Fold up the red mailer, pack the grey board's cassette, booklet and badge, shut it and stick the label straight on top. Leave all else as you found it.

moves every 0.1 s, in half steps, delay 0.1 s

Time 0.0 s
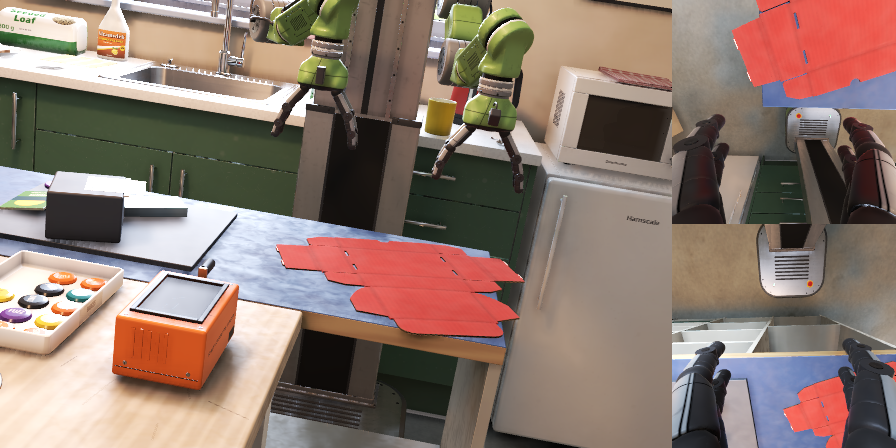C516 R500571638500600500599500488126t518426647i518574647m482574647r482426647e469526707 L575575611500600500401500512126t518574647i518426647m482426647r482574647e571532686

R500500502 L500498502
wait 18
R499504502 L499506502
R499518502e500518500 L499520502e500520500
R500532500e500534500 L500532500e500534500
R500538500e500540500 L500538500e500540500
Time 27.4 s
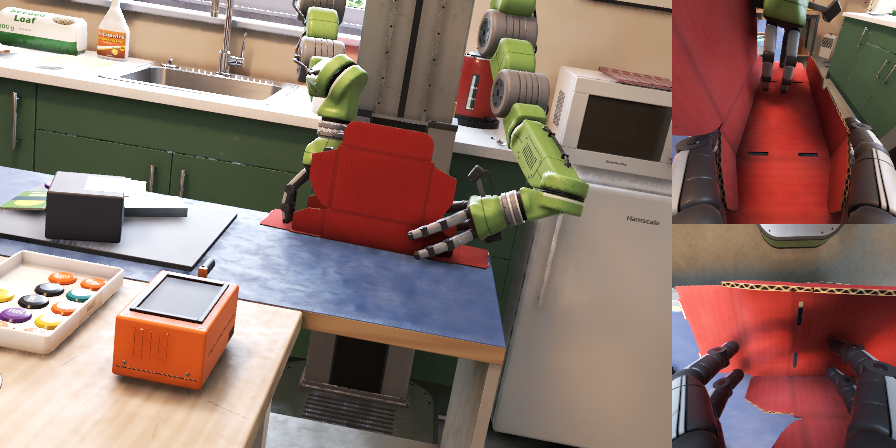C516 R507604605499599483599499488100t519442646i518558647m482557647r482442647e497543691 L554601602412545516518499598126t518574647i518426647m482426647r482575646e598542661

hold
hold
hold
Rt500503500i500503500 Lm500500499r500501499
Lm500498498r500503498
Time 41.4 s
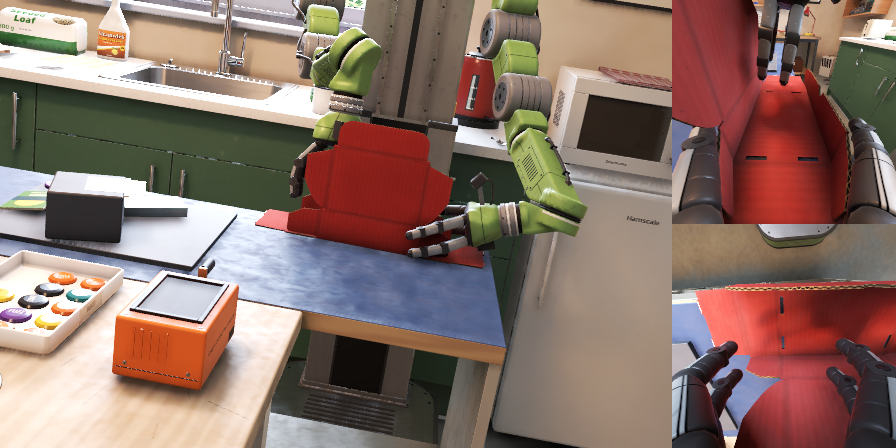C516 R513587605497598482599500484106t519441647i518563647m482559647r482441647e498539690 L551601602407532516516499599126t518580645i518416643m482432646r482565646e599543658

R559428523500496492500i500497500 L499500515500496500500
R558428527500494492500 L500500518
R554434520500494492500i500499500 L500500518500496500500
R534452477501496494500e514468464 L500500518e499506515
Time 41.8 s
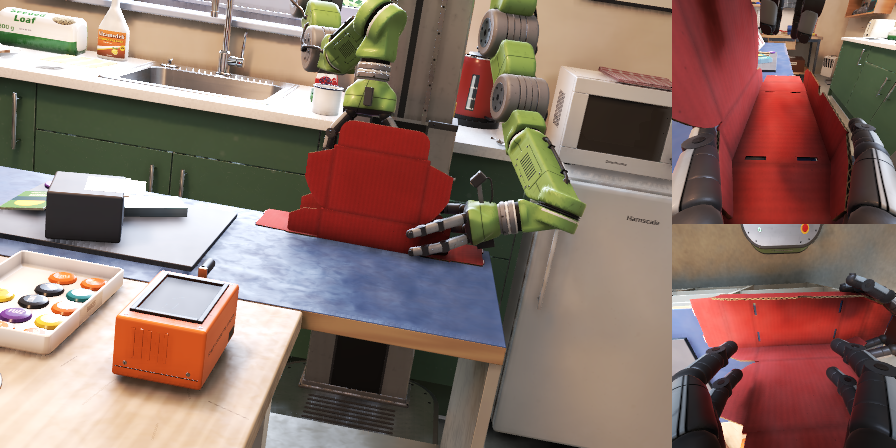C516 R525572609503598481599494488103t519441647i518560647m482559647r482441647e500535690 L551601605406532513514499599126t518580645i518416643m482431646r482564646e598544664

R510474432 L500500516500498500500e497508521
R496502408 L500500508e499506515
R488522416500498500500 Le499502504
R472518484
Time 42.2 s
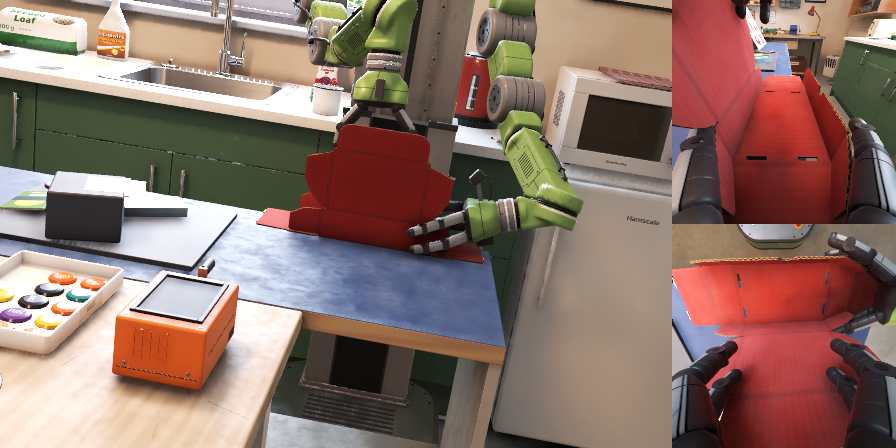C516 R526572592504598483599494489103t519441647i518560647m482559647r482441647e503531675 L551601607406532512512499599126t518580645i518412641m482432646r482566646e598545667

R456508558 L499500504498500500500m500504501
R439506589 Li500505503m500502500
R435508581 Lr500488502
R458508547 Li500501500m500506502r500490502
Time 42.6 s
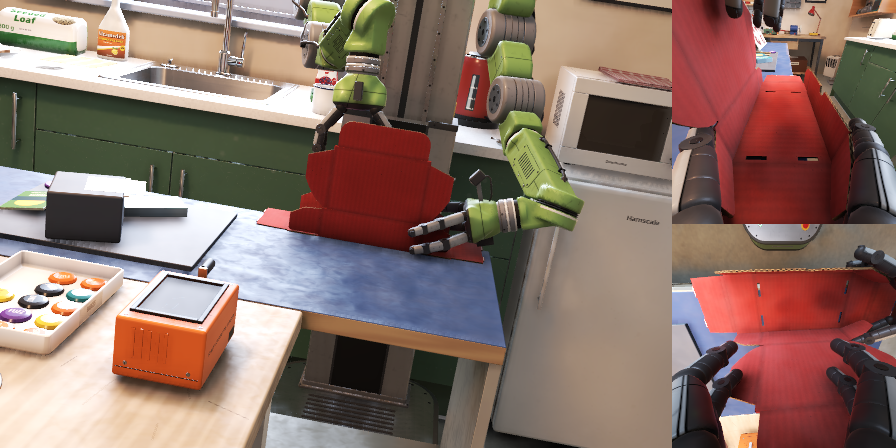C516 R515574606505598481599493489103t519441647i518560647m482559647r482441647e498535690 L551601607406532512512500599126t518580645i518415643m482430646r482564646e598545667

Li500498498m500508502
R498502499
hold
hold
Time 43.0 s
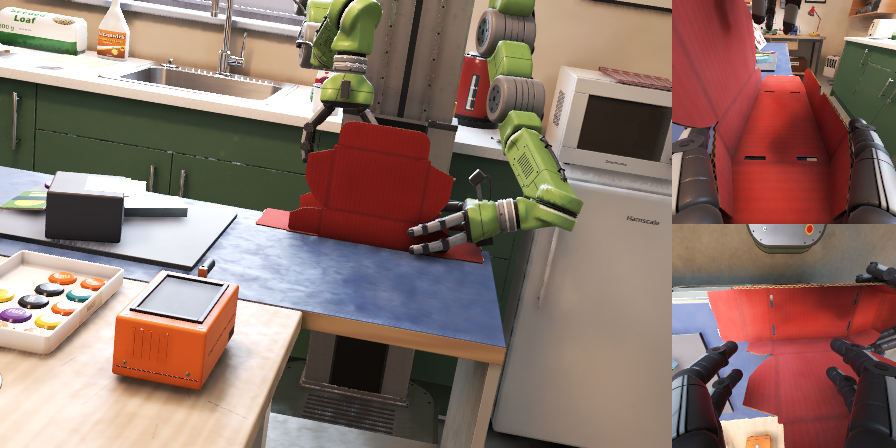C516 R513574607505598482599493489103t519441647i518560647m482559647r482441647e497535692 L551602607406532512512499599126t518580645i518414641m482431646r482564646e598545667

Lm500507502
R493502504500500498500t500502500i500497500m500499500r500502500
R467516502501500496500t500508500i500492500m500493500r500508500
R440530498502498493500t500511500i500488500m500489500r500511500
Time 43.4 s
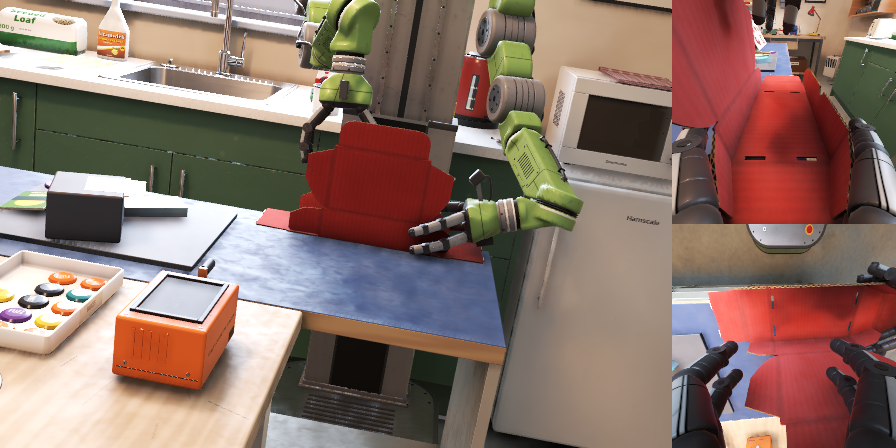C516 R510576608506598482599492489098t519443647i518557647m482557647r482443647e496535692 L551602607406532512512500599126t518580645i518413641m482430646r482564646e598545667

R425536497502498493500t500510500i500488500m500489500r500511500
R423538498502498493500t500507500i500495500m500491500r500504500
R425536497501496494500i500495500m500496500r500504500e485504497
R429536496500498492500t500498500i500499500m500500499r500501500e486502491
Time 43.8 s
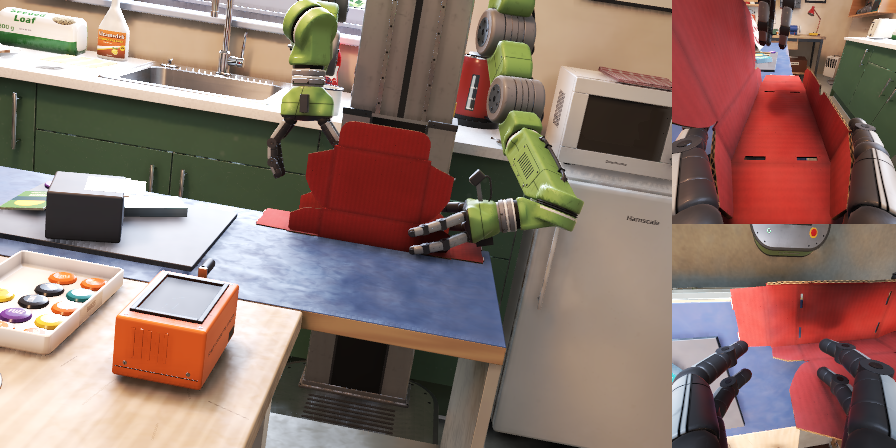C516 R494584607512598484599486492078t519454647i518547647m482546647r482452647e493537692 L551602607406532512512500599126t518580645i518413641m482430646r482564646e598545667

R447536484504500491500t500498500i500491500m500493500r500509500e485500471
R466532469506498492500i500498500m500498500r500502500
R475530463506498492500m500499500
R477534464507500494500t500507499i500493499m500492499r500507499
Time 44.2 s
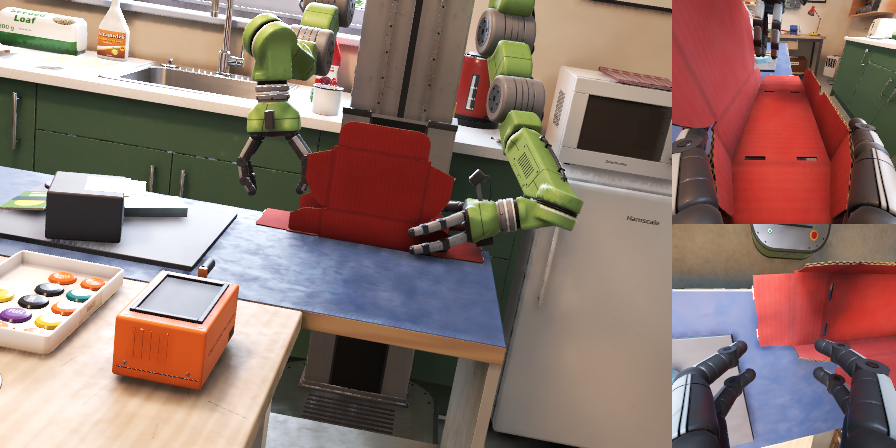C516 R485592601520597489598479492075t519451647i518543647m482543647r482457647e489537683 L551602607406532512512500599126t518580645i518413641m482430646r482564646e598545667

R491544480504502501500t500513499i500484498m500484498r500516498
R506552501502502510500t500517498i500479497m500478497r500522497
R513538530501500512500t500498500i500507500m500507500r500493500
R517514552498500509500m500514501
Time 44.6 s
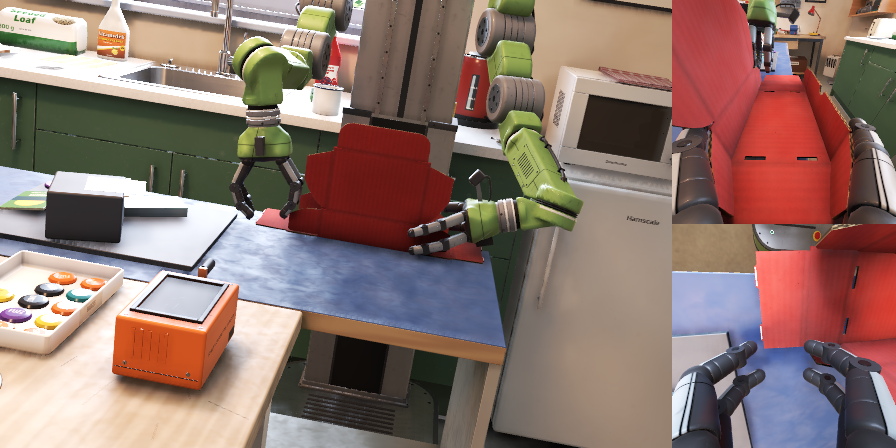C516 R485602601516598492598484491047t519465646i518528645m482527645r482472645e489539682 L551602607406532512512500599126t518580645i518413641m482430646r482564646e598545667

R533498554497500497500i500517502m500518502
R552494543498500484500m500512500
R565492521499498478500m500509500
R570492500499498480500m500508500
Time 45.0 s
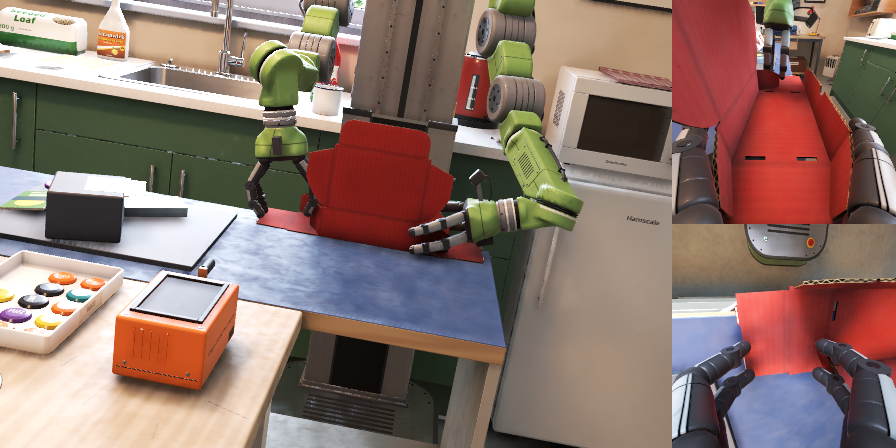C516 R495600609524597490597475491073t519456646i518544647m482543647r482456646e492541691 L551602607406532512512500599126t518580645i518413641m482430646r482564646e598545667

R561496479501500494500
R539498474500500508500
R499492502501500514500
R464484539501500514500m500501500
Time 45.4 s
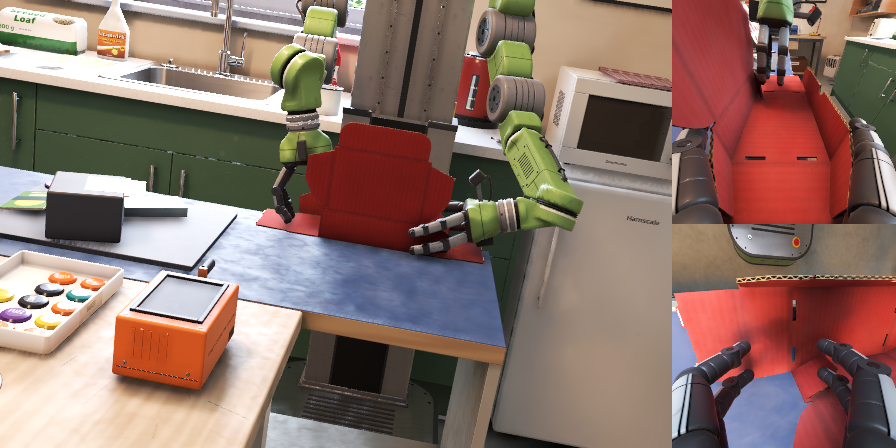C516 R503600606521597491597478491073t519456646i518544647m482549647r482456646e493541689 L551602607406532511512500599126t518580645i518413641m482430646r482564646e598545667

R452466567498502511500m500499500
R454454581496502509500m500497500
R456464589m500496500
R461488586499500502500m500496500
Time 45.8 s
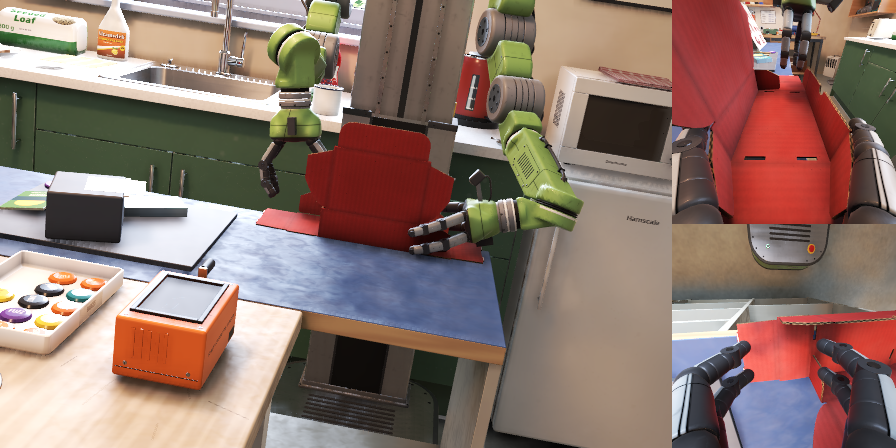C516 R493592622515598489598484491073t519456646i518544647m482547647r482456646e494539705 L551602607406532512512500599126t518580645i518413641m482430646r482564646e598545667

R473528550492500502500e511500561
R484560510484500504500
R493550473486500503500
R500520451490500500500
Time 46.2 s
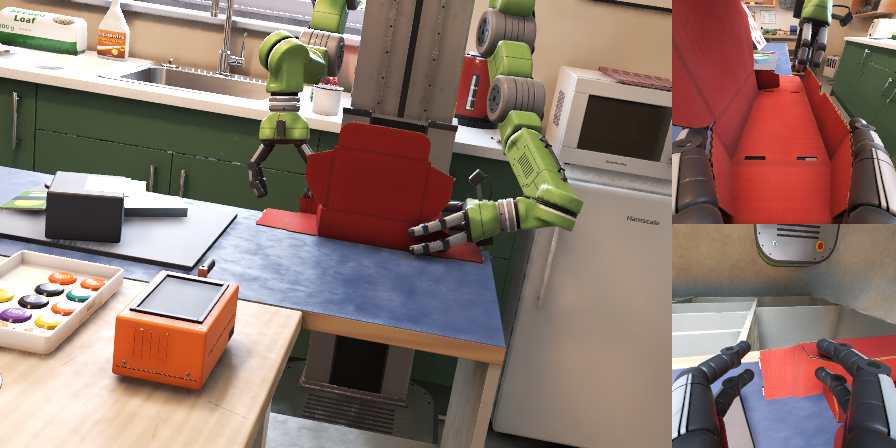C516 R489600626514597481599485492073t519456646i518544647m482545647r482456646e496541713 L551602607406532512512500599126t518580645i518413641m482430646r482564646e598545667

R518500446496498491500
R536492452502496481500
R552490469509496477500
R565492486513498478500
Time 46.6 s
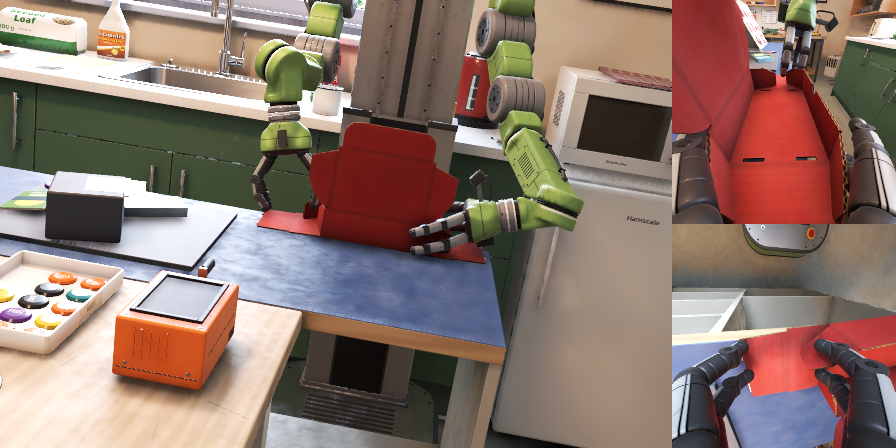C516 R496600615525595483596474494075t519450646i518541647m482544647r482456646e494542702 L552602606406532511512500599126t518580645i518412640m482429645r482562647e598545667

R562496508515500494500t500504500i500501500m500498500r500503500
R552496520514502509500t500514500i500494499m500490499r500511499
R535498516510502508500t500522500i500491498m500482498r500519498 Li500501501m500507503
R516502508t500517499i500496499m500479497r500520498 Lt500498501
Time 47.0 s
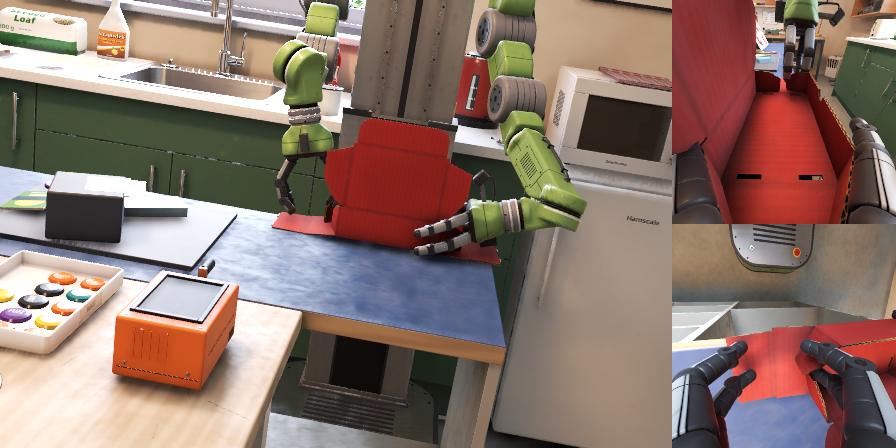C516 R505599618524597492597475492045t519459646i518520644m482537646r482464645e494541700 L553601606406532511511500599126t518581644i518410638m482427644r482563647e598545666

Rt500497500i500529502m500508500r500491501 Lt500497502i500502501m500508503
Ri500536504 Lt500495503i500504502r500494501
Ri500541503m500519502
Ri500544500m500508500 Lt500497502m500507503
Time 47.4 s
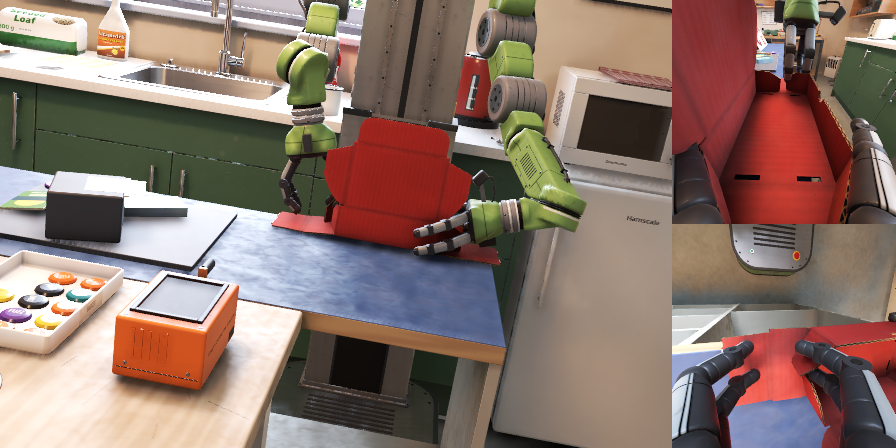C516 R505599618524597493597475492052t519457646i518525646m482542646r482458647e494541700 L552601606406532511511500599126t518580645i518410638m482424643r482561647e598545666

Ri500544497m500502500 Lt500498500i500501500r500497500
Ri500543495 Lt500500499i500502501r500496501
R500498502500500500500i500542493 L500500502500500500500t500503497m500510504
R500498500i500537492
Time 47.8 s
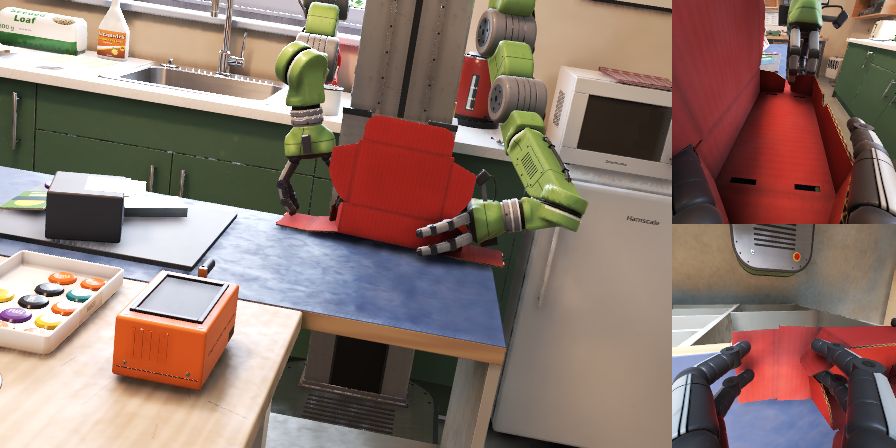C516 R505600619525596493596474494076t519456646i518547647m482545646r482456646e494542700 L554601605405531509510499600126t518579645i518409637m482421642r482562647e599545666

Lt500504497m500510504r500494501
Ri500525494
Ri500523495m500496500 L490502511
R504490499i500521495
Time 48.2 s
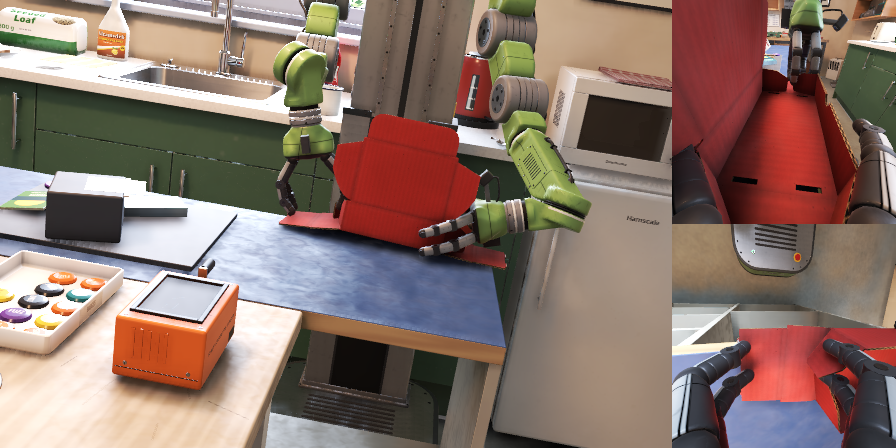C516 R504600618525597493597475495079t519456646i518551646m482547646r482456646e494541700 L554600605405531509510499600126t518583642i518409637m482422642r482563646e599545665

R506468499i500520496m500495500
R506448499i500519497m500495501
R506440499i500518497m500494500 Lt500495504
R504446499i500518498 Li500503502m500507503r500494501
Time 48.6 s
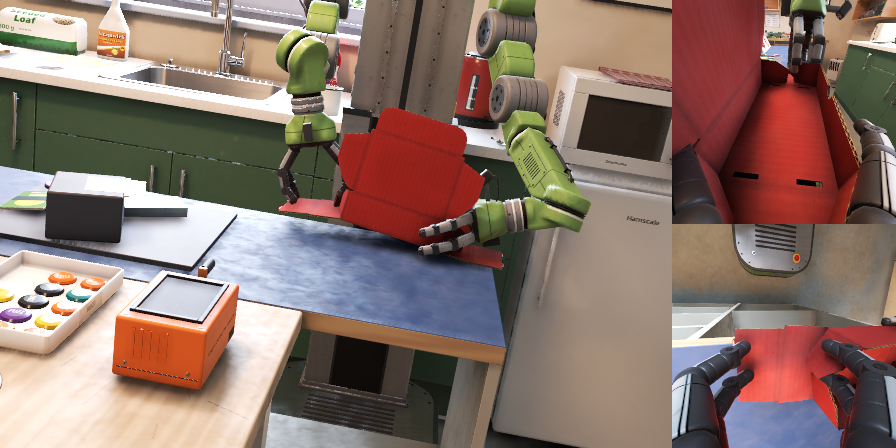C516 R505591618524597493597475494077t519456646i518549646m482547647r482455646e494539700 L554600605405531509510499600126t518584642i518408636m482424643r482561647e599545666

R502466500i500517498m500494500 Lt500496504i500504503r500497501
Rm500495500 Lt500493504m500505502r501500500
Ri500514499 Lt500490506i500506504
R502498500i500512499m500499500 Lt500487506m500507503r501499500
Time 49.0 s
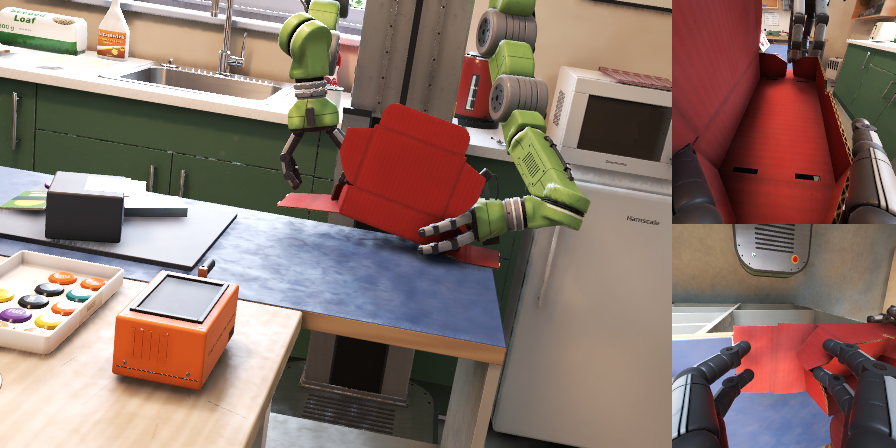C516 R505588618524597493597475494080t519456646i518552646m482541647r482455646e494538699 L553600605406532510510499599126t518580645i518407636m482423643r482560647e599544665

R502500501i500510499m500503500 Lt500488505i500504503r501497500
R500510502i500508499
R499522504i500507499
R497526505i500506500 Lt500509496
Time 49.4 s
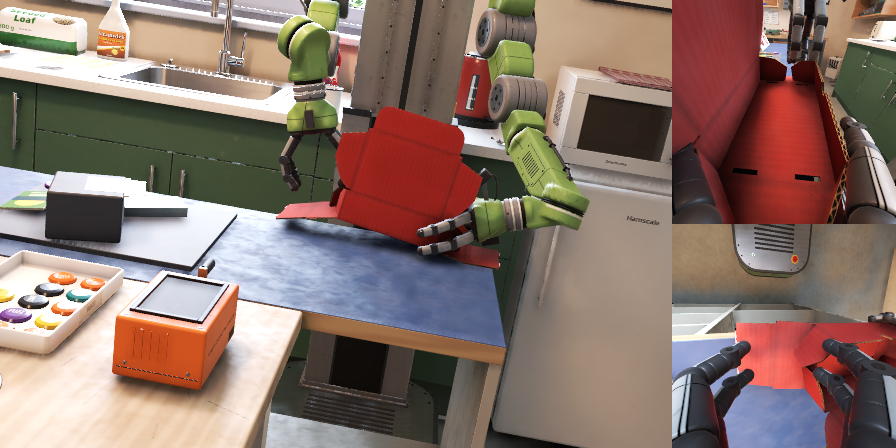C516 R504590619525597493597475494079t519456646i518550646m482543647r482455646e494539699 L553601605406532510510499599126t518570649i518408636m482423643r482559647e598545666

R494526508i500505500m500501500 Lt500516492
R490524511i500505500 Lt500517491r500496500
R487520513i500504500 Lt500514491i500502501r500495501
R483512516i500503500 Lt500507496m500505502r500494501
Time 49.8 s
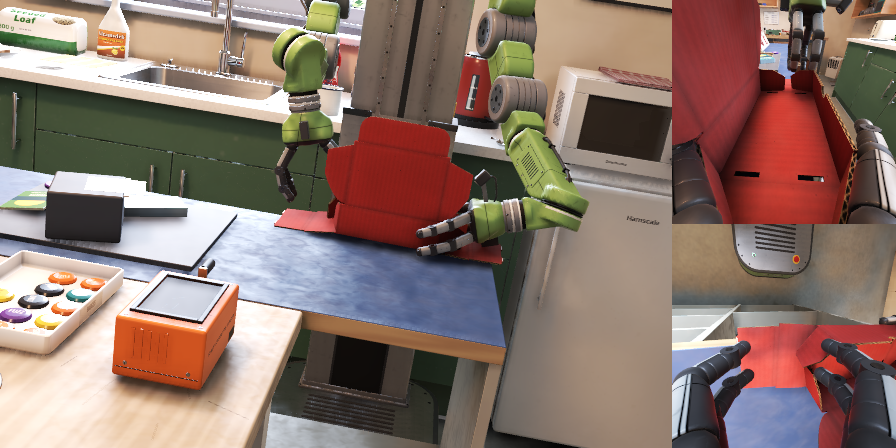C516 R502595620525597493596475493079t519456646i518551647m482544647r482455646e494540701 L553601606406532510510499599126t518588640i518409637m482425643r482561646e598545666

R481506517i500501500 Lt500496502r500493501
R488502509i500498500 Lt500490506
Ri500494500 Lt500488507
Ri500493500 Lt500486507i500501501m500505502
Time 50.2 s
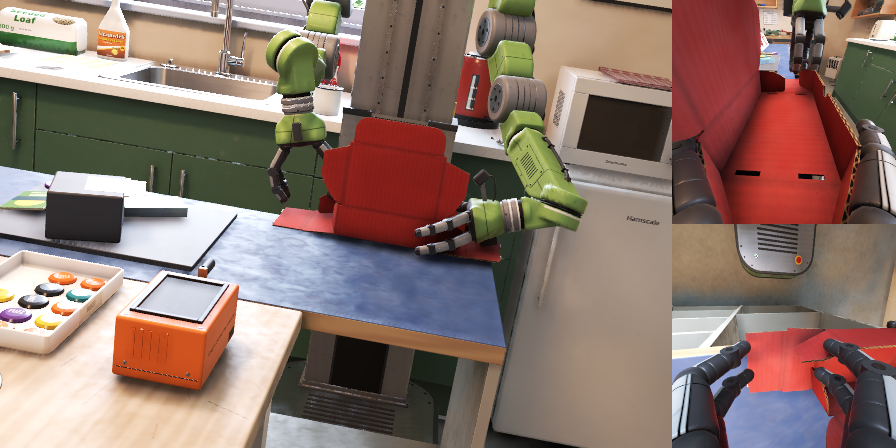C516 R500596622525597493597475493079t519456646i518550647m482544647r482455646e494540703 L553601606406532510511500599126t518583643i518410638m482425644r482561646e598545666

Ri500494500 Lt500486507i500502501
Lt500486506m500506502r500494501
Lt500493503
R500500500 Lt500503499r500495501
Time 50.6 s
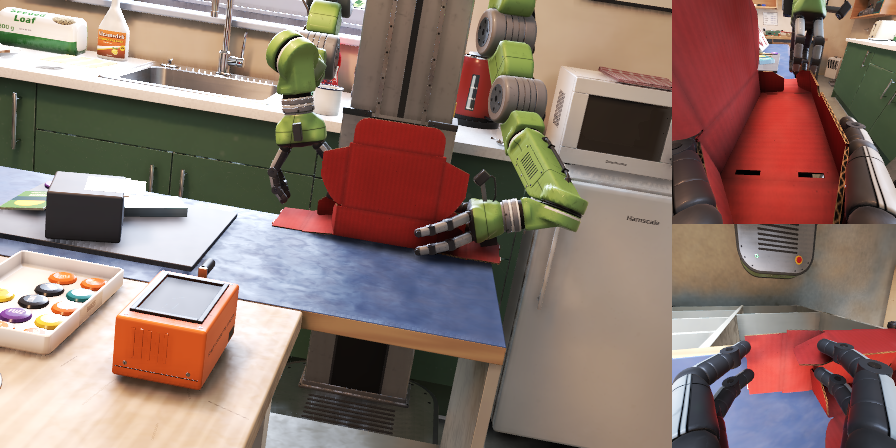C516 R500596622524597493597475493073t519456646i518545647m482544647r482455646e494540703 L553601606406531510511500599126t518569650i518411638m482426644r482560647e598545666

R500500498 Lt500512494m500506502
hold
Lt500509495
Lt500507496i500502501
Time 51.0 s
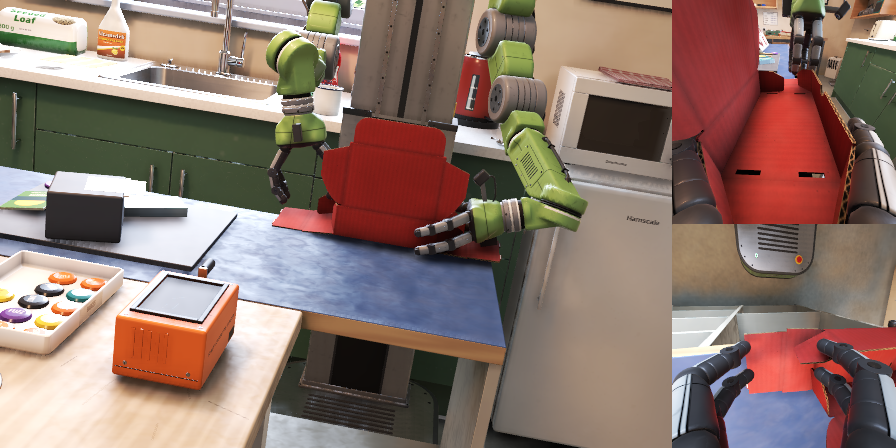C516 R500596621524597493597475493073t519456646i518545647m482544647r482455646e494541702 L553601606406532510511500599126t518581644i518411638m482427644r482560647e598545666

Lt500504498
Lt500498501m500506502
Lt500494504r500494501
R500488502 Lt500493504
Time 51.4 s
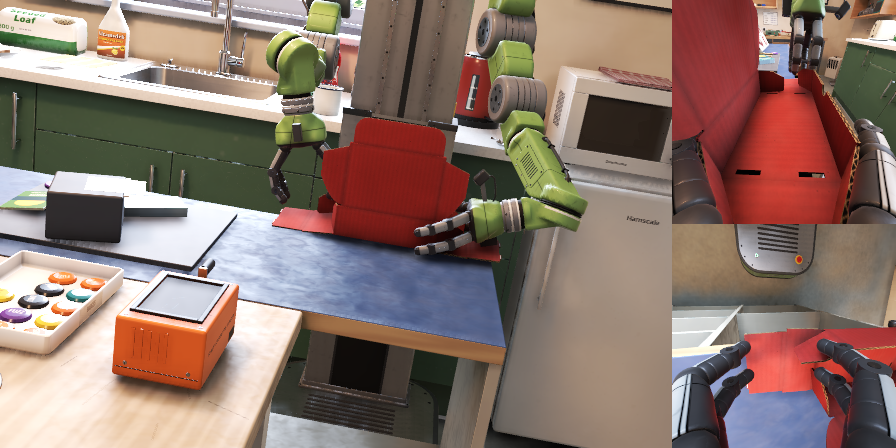C516 R500596621524597493597475493073t519456646i518545647m482544647r482455646e494541702 L553601606406532510511500599126t518582644i518412639m482427644r482560647e598545666

R500472502
R495458503 L495500503
R487452505 L487500505
R481454505 L481500507
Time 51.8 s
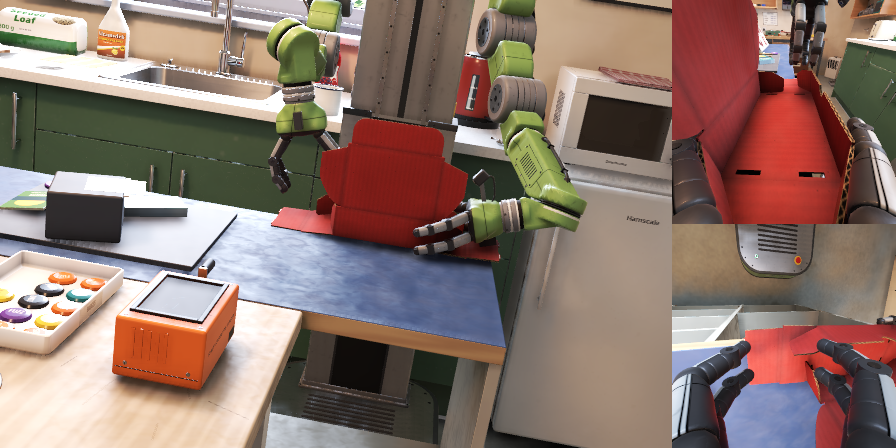C516 R499588622524597492597475493073t519456646i518545647m482544647r482455646e494538702 L551601606406531510511500599126t518578646i518412639m482427644r482560647e598545667

R477460506 L477500508
R479470505500498500500 L480502509500498500500
R484480504 L485502506
R491490504 L492500502
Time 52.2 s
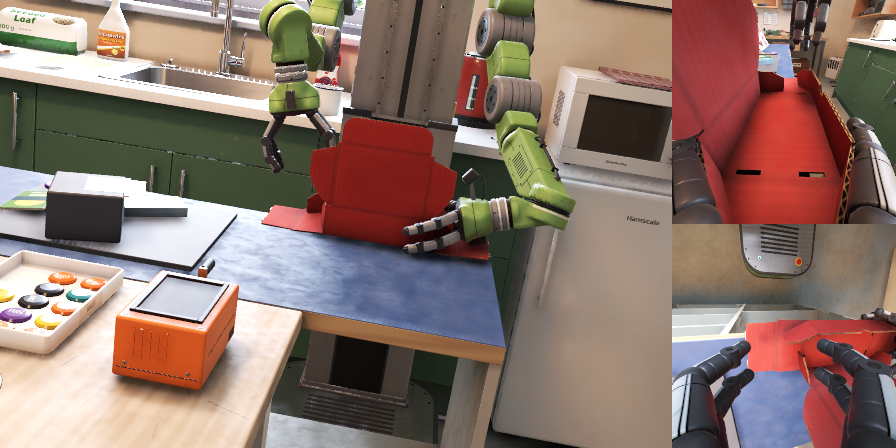C516 R494581622525597492597475493073t519456646i518545647m482544647r482455646e493536701 L547602607406531510510500599126t518578646i518412639m482427644r482560647e596546669

hold
hold
hold
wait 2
L499498504
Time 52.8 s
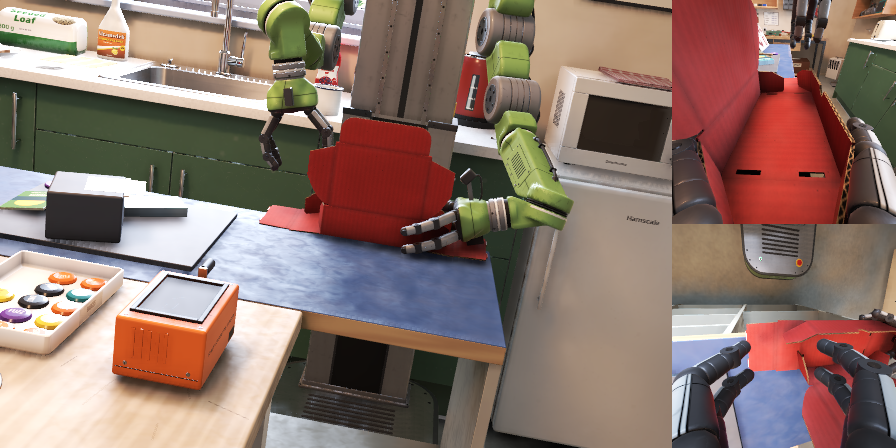C516 R494581622525597493597475494073t519456646i518545647m482544647r482455646e493535701 L547602607406531510510500599126t518578646i518412639m482427644r482560647e596546669

L499498506
L501498504
hold
L500498502
Lt500502499
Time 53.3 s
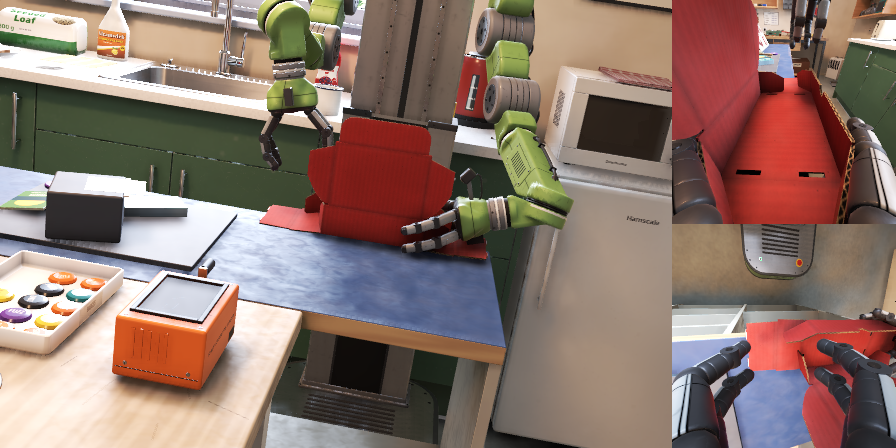C516 R494581622525597493597475494073t519456646i518545647m482544647r482455646e493535701 L547601608406531510510500599126t518578646i518412639m482427644r482560647e596546669

Lt500503498i500499500m500503501r500498501
Lt500509494i500495497m500493498r500511498
Lt500515489i500490494m500481492r500528492
Lt500519484i500488491m500473486r500537484
Lt500516486i500490492m500477486r500532483
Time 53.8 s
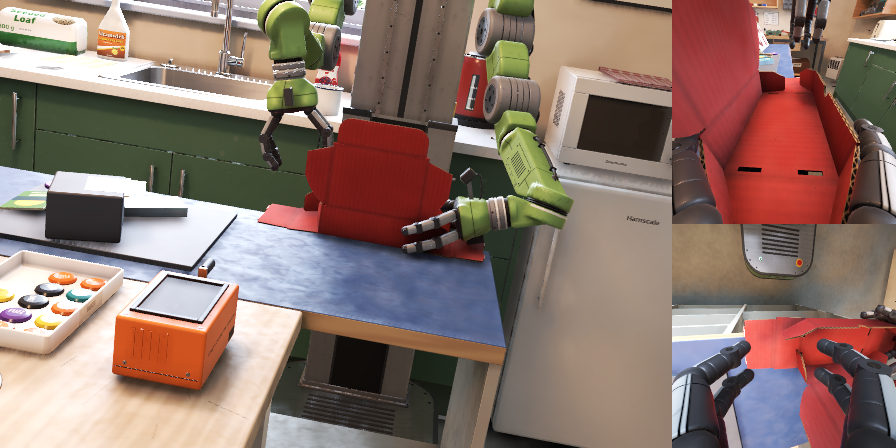C516 R494581622525597493597475494073t519456646i518545647m482544647r482455646e493535701 L547601608406532510510500599126t518590638i518406635m482416640r482577643e596546669

Lt500508492i500494495
hold
hold
hold
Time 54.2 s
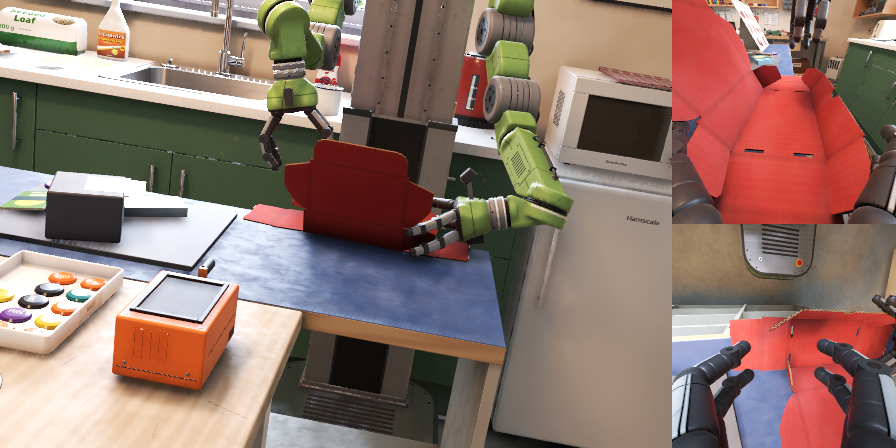C516 R494581622525597493597475494073t519456646i518545647m482544647r482455646e493535701 L547601608406532510510500599126t518601627i518398629m482400630r482601630e596546669

L504498501500502498500i500501501m500501501r500499501
R495502495 L529496493497506486500t500494505i500507504m500507504r500493504
R491506488500502500500 L556490484493508471500t500488509i500513508m500513508r500487508
R490508484 L571476481488508460500t500489509i500513508m500513508r500487508
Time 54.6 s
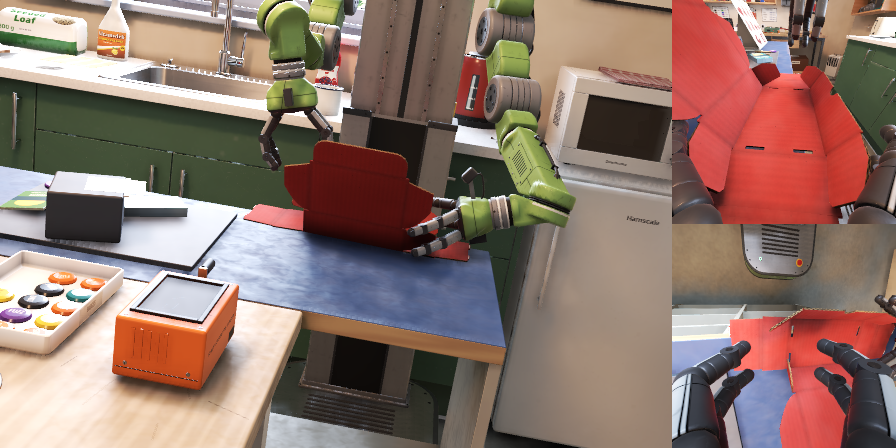C516 R493581622525597493597475493073t519456646i518545647m482544647r482455646e493536700 L551601606408538512513501599126t518598630i518402631m482403632r482597632e597544668

R488508482499504502500 L572460485484508452500t500489508i500512508m500512508r500488508
R485510481499504502500 L557440490482506451500t500489508i500511508m500511508r500489508
R483510479498504500500 L536430497481506453500t500489508i500512508m500511508r500488508
R482510478498504500500 L515446503477518464500t500489507i500512507m500512506r500488507
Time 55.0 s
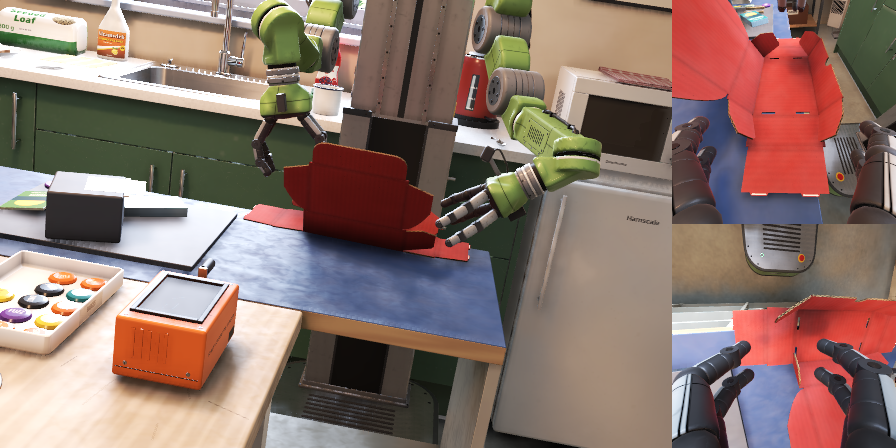C516 R491584617523597492597476491073t519456646i518545647m482544647r482455646e492536696 L566592603427568508518507598126t518584641i518416641m482417642r482583641e596540674

R482514476499504502500 L501468504474536476500t500490505i500513505m500514504r500486504
R481514474499504502500 L494480501473544480500t500491503i500513503m500515502r500487502
R483514471499504502500 L494482501471544482500t500493501i500511501m500511501r500489501
R484512475 L493482506472544484500t500495500i500511500m500511500r500489500
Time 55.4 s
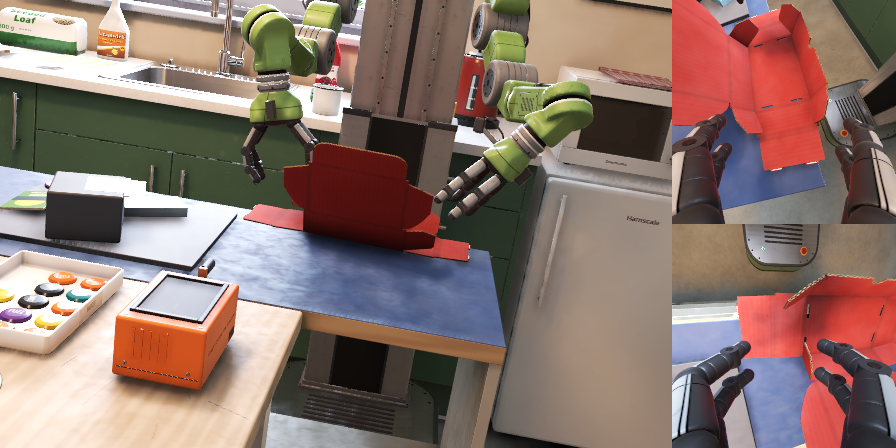C516 R486587611522597491597477488073t519456646i518545647m482544647r482455646e490537690 L567586603444582509545521587123t518571647i518432647m482434647r482567647e594539675

R485510479498504500500 L492484508472544484500t500495499i500509499m500504499r500496499
R486508485498504500500 L490484509471544482500t500493499i500504499m500503499r500496499
R488506486 L487484507473544482500t500490500i500503500m500502500r500497500
R490506486499502502500 L484486504473544484500t500497501i500507501m500509501r500491501
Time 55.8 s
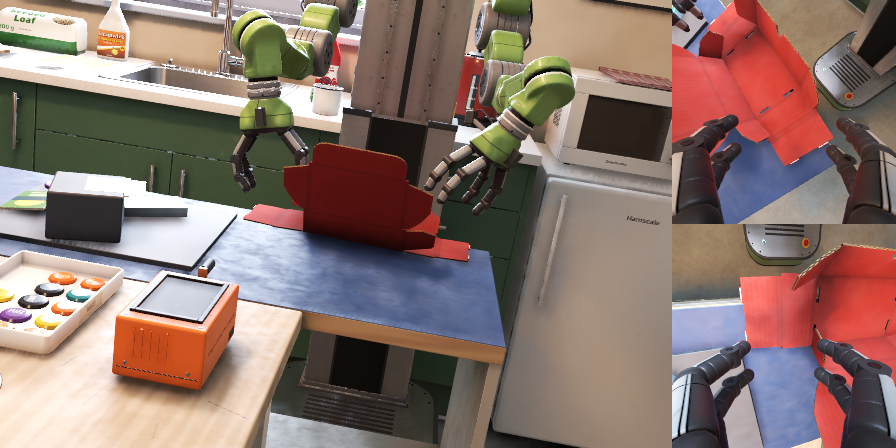C516 R483589606522597490596477486073t519456646i518545647m482544647r482455646e489538686 L565583604458591506573530561106t518563646i518441646m482441646r482560646e592539677

R493506487 L484490502473544484500t500501500i500501500m500502500r500498500
R497504495500502500500 L480492501474542479500t500498500
R498500500e500498498 L473494498475540475500t500491501i500509501m500509501r500491501e485516499
L464496494477540473500t500497500i500499500m500498500r500502500
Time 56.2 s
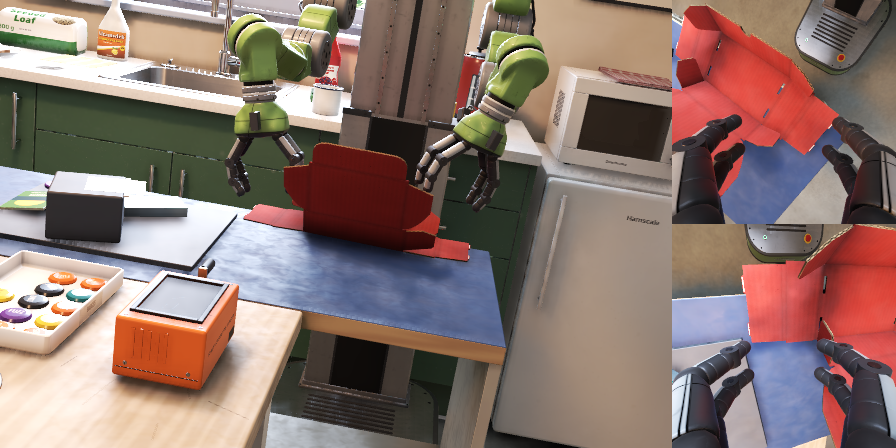C516 R482591604521597490596477485073t519456646i518545647m482544647r482455646e488537684 L561581604473596499592526528100t518560647i518444647m482444647r482556647e589542678

L461500491478540470500t500499500
L461506491478540470500t500502499
L463516492479538472500
L469540491485528479500
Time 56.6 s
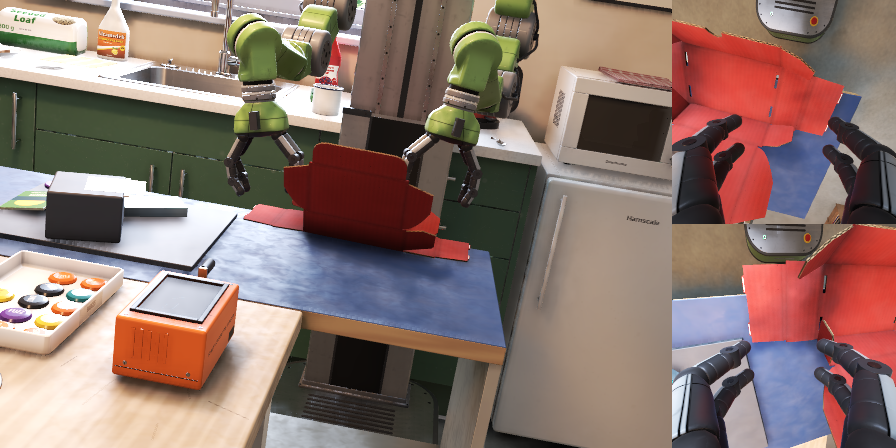C516 R482591604521597490596477485073t519456646i518545647m482544647r482455646e488537685 L553582601493599488600507495097t518557647i518444647m482444647r482557647e585545677

L476562493491518488500
L487570497495508495500
L496564501
L503538503
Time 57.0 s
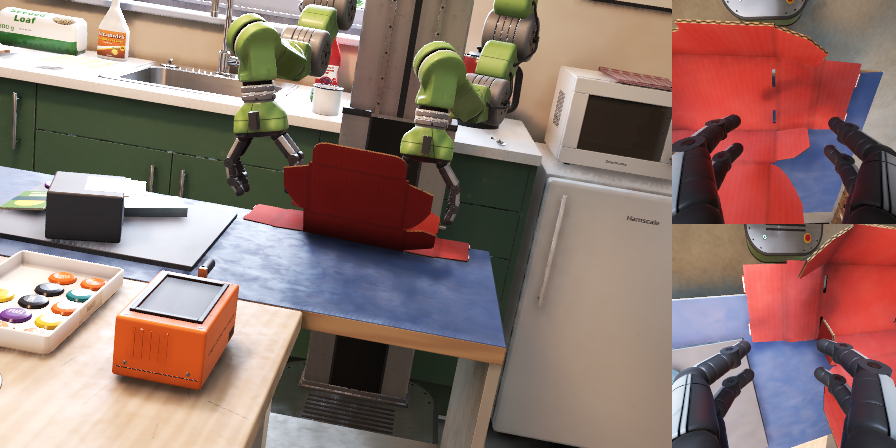C516 R482591604521597490596477485073t519456646i518545647m482544647r482455646e488537685 L549595600500598483598497483098t518557647i518443647m482443647r482557647e584549678

hold
hold
L500498502
hold
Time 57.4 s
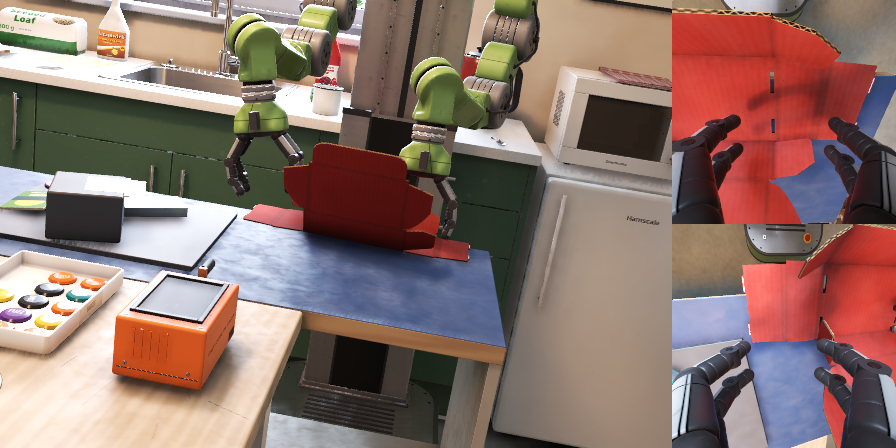C516 R482591604521597490596477485073t519456646i518545647m482544647r482455646e488537685 L549598600500598482599497483098t518557647i518443647m482443647r482557647e584550679

hold
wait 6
R507530521 L502518501
R515554537 L502538501
R532540529499500494500 L500538502
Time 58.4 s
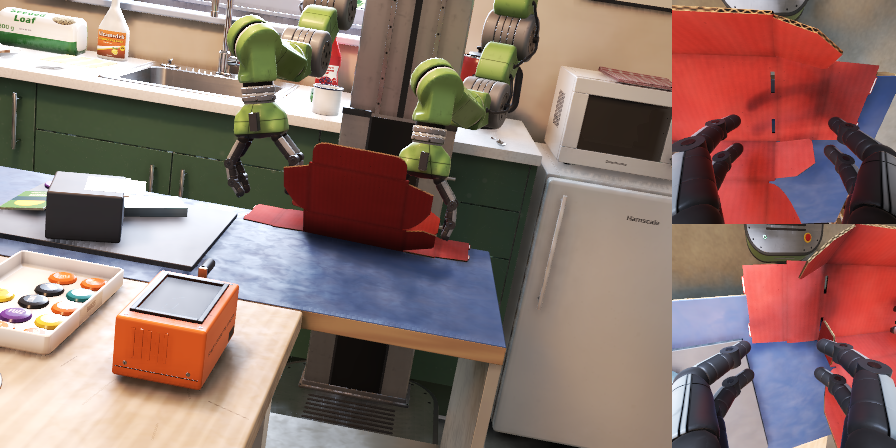C516 R483595607521597490596477485073t519456646i518545647m482544647r482455646e490540689 L549601600500598483599498484098t518557647i518443647m482443647r482557647e584550679

R544512510498498490500 L500528502
R550504494497498488500 L503526503500500498500
R550504484 Li500499501
R543504475500500502500
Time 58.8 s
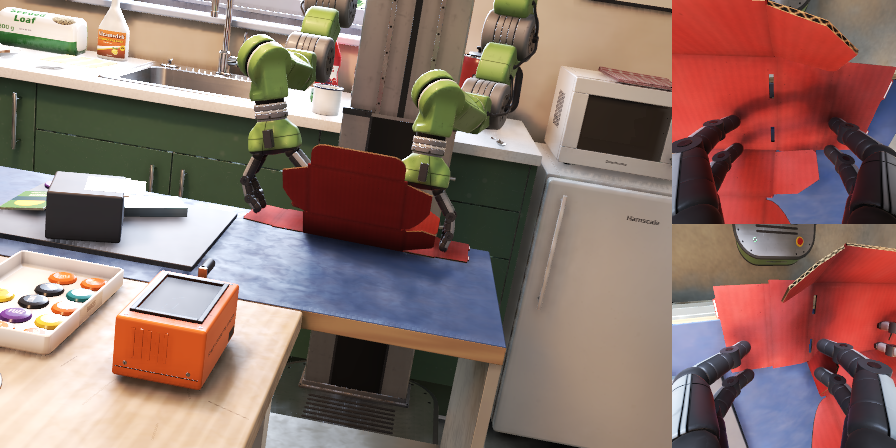C516 R492599608528595489595471486073t519456646i518545647m482544647r482455646e491542690 L549604600497598482599500483097t518557647i518443645m482443647r482557647e585550679

R534506471503502512500 Li500499502
R522508472501502514500 Li500498502
R507504478501500512500
R481482505502500508500m500502500 Li500498502
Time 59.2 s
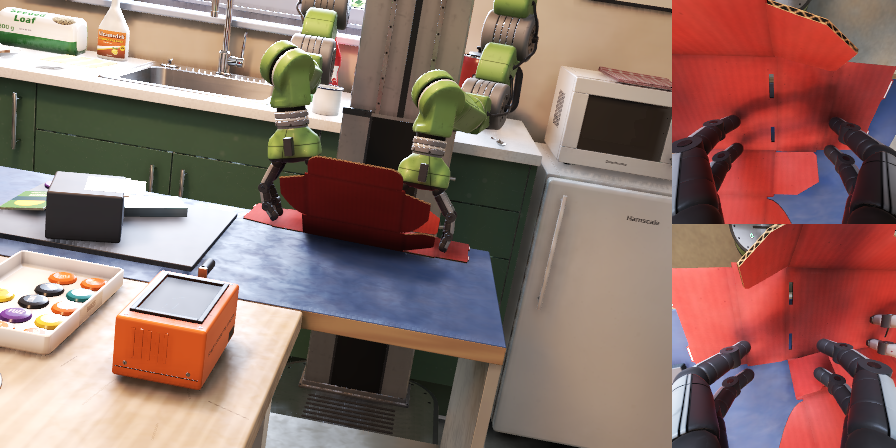C516 R498600603520597490596479485073t519456646i518545647m482543647r482455646e493541685 L549604600497598483599500483098t519557646i518444646m482443647r482557647e585550679

R458460531 Li500498502
R462460548499500502500
R476468555497500505500 Li500498502
R484472555497500505500m500499500
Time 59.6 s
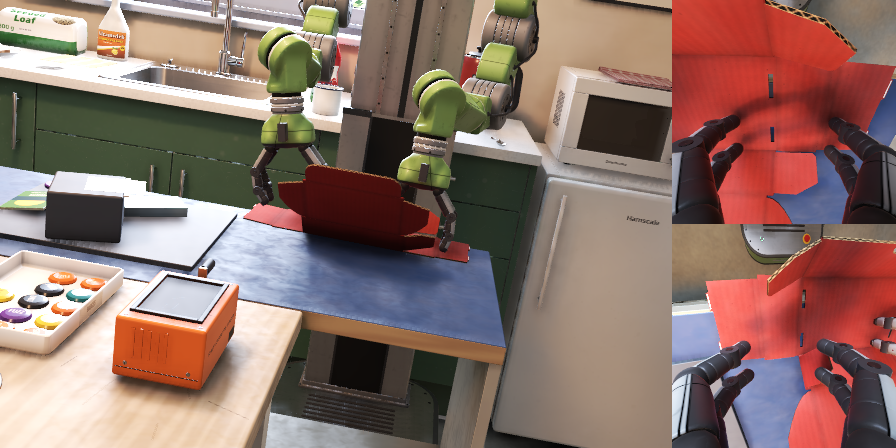C516 R492593610517598489597482485073t519456646i518545647m482545647r482455646e492540694 L549604600497598483599500483098t519557646i518444646m482443647r482557647e585550679

R485476557497500505500 Li500497502
R479492565497500503500
R470510571495500503500
R500502498500500500500 L500500498500500500500
